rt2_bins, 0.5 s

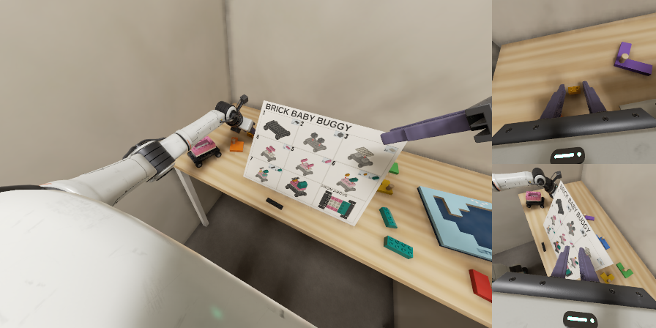R 528 -119 323, 37 52 -77, 82 -58 0, 23. L 754 323 35, 66 -7 -75, -11 -99 0, 44. Base. Head 27 48. Camera 141 36 540, 60 30 -74, 45 -89 0

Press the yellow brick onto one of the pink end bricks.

0 128 128 128 128 128 128 208 131 128 120 128 128 128 167 128 128 128 128 128
